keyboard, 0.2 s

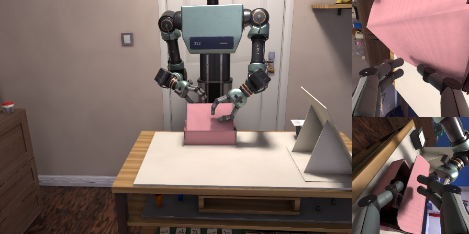R 111 426 1508, 79 44 -44, 25 -87 -41, 25, tips 0 -22 145, 12 20 147, -12 20 146. L 167 450 1362, -74 67 6, 67 74 -6, 24, tips 0 21 146, 12 -20 146, -12 -20 146. Base. Camera 592, -1 32 95, 100 3 0

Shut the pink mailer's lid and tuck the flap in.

R> f5 s2 L> r1 z2
